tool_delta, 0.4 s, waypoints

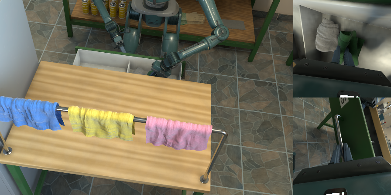R -19 1513 1484, 49 46 -74, -6 -83 -56, 12. L 137 1512 1320, -50 87 7, 86 50 -10, 13. Base. Camera 2210, 6 79 61, 100 -7 0

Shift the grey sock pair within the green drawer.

R500500500500500500489 L500499499497500500515 B500500500
